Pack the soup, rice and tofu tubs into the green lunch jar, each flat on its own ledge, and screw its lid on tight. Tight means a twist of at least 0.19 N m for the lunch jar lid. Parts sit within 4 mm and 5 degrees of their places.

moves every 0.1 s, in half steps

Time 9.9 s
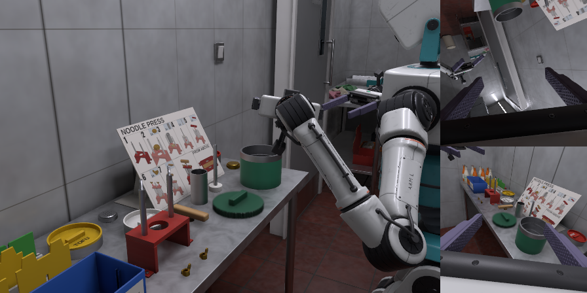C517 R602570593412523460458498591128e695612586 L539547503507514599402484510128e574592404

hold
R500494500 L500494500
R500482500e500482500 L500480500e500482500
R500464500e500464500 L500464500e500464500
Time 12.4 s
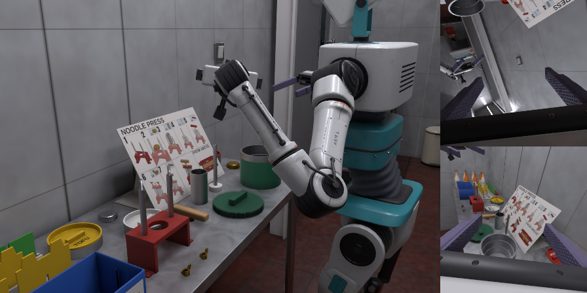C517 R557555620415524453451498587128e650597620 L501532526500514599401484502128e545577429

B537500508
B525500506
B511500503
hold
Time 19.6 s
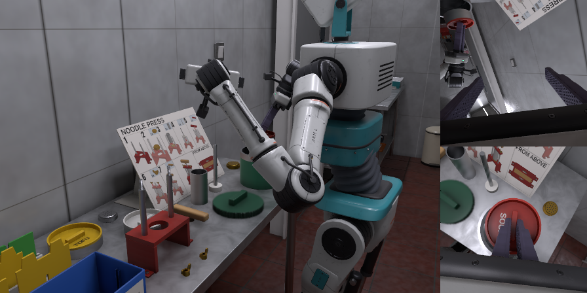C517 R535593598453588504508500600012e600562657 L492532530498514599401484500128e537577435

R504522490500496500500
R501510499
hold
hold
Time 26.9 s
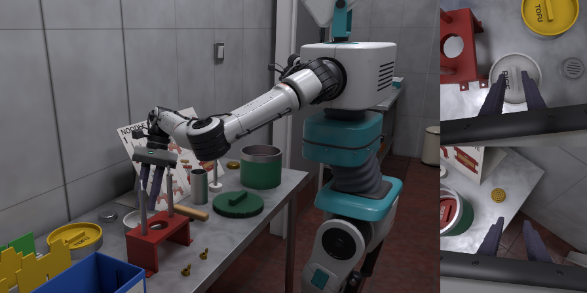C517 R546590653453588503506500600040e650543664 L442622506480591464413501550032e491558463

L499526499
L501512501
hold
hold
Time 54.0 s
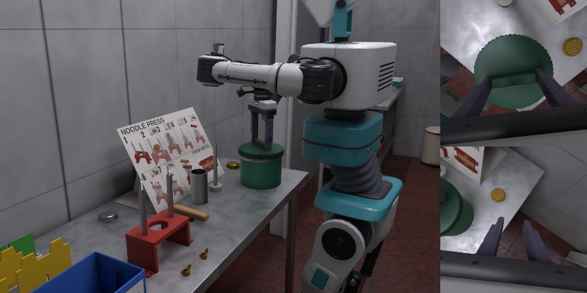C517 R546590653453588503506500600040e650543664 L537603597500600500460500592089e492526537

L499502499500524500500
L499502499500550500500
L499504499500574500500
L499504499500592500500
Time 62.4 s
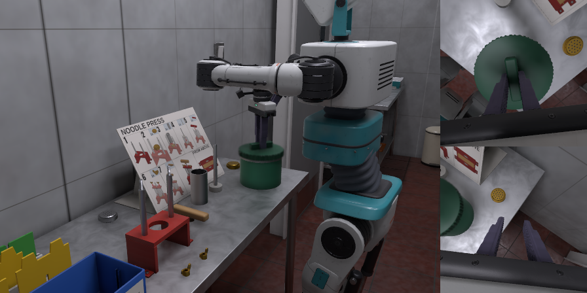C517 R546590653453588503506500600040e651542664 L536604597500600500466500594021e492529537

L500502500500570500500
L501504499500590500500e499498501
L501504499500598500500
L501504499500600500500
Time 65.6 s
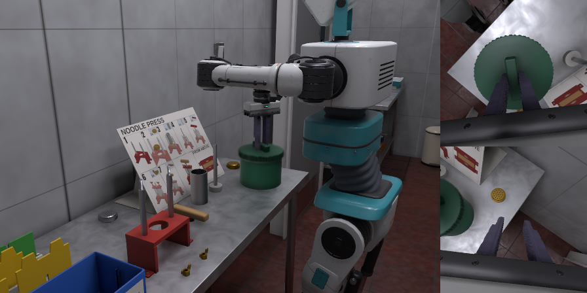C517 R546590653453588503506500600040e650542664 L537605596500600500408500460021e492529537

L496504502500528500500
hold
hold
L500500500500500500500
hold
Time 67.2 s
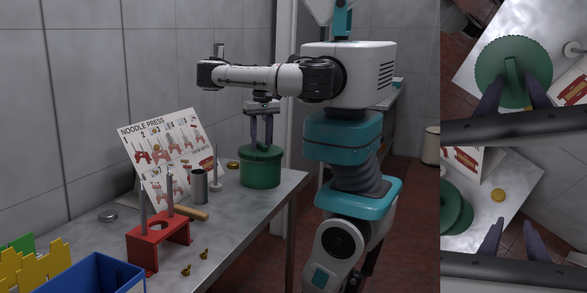C517 R546590653453588503506500600040e650542664 L536603597500600500404500471044e492529537

L500466503509504502500
L499454501516500503500
L500448497523500504500
L502452489527500506500
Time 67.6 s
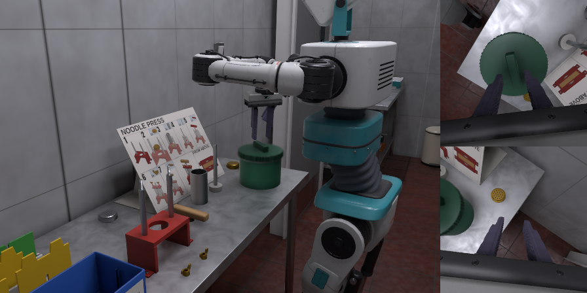C517 R546590653453588503506500600040e651542664 L536593596497599514404501472044e489525532

L503460481530500505500
L506470476529500504500
L504478477521500503500
L503488484511500502500
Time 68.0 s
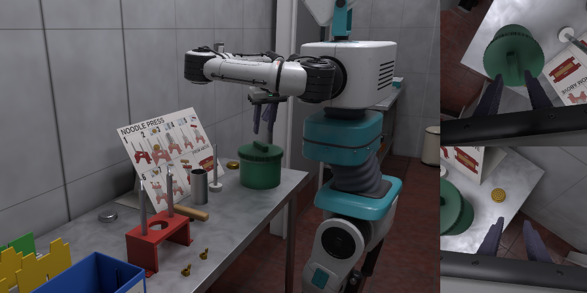C517 R546590653453588503506500600040e651542664 L537587591494594533404503472044e484522521

L501494493504500501500
hold
hold
hold
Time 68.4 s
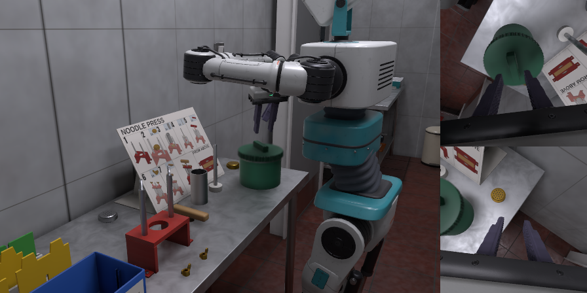C517 R546590653453588503506500600040e651542664 L537587591494594534404504472044e484522520

L501502499
hold
hold
hold
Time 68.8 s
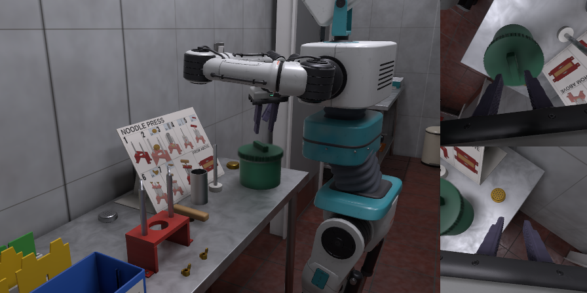C517 R546590653453588503506500600040e650542664 L537587591494594534404503472044e484522520

hold
hold
hold
hold
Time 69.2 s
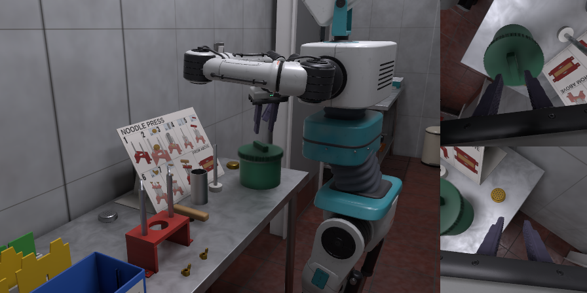C517 R546590653453588503506500600040e650542664 L537587591494594534404503472044e484522520

done
